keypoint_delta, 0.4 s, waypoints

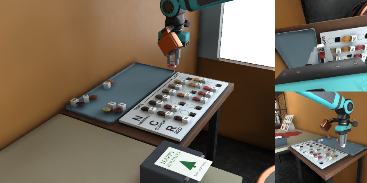R 125 511 1229, 0 100 0, 89 0 -45, 21. Base. Camera 589, -1 46 89, 100 3 0

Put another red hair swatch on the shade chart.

R594502441534500513469500488 B500500500
